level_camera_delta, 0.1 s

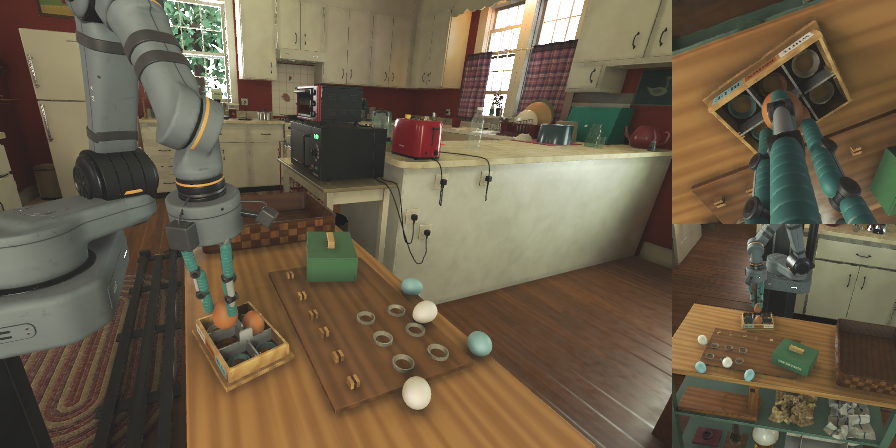R -180 327 481, 2 99 13, -75 -7 66, 33. Base. Camera 434, 1 35 94, 100 -4 0

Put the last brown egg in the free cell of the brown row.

R499522500500500499497 B500500500
